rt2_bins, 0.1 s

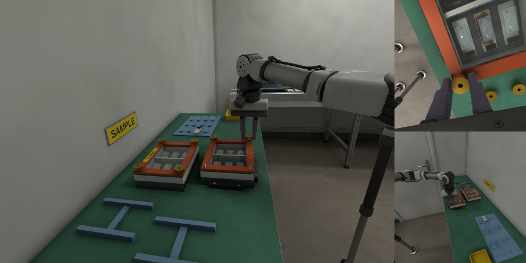R 698 -62 72, -1 1 -100, 94 -34 -1, 24. Base. Camera 868 574 346, 0 -93 -36, -100 2 -6

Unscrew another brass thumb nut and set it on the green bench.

0 128 128 130 128 128 128 255 128 128 128
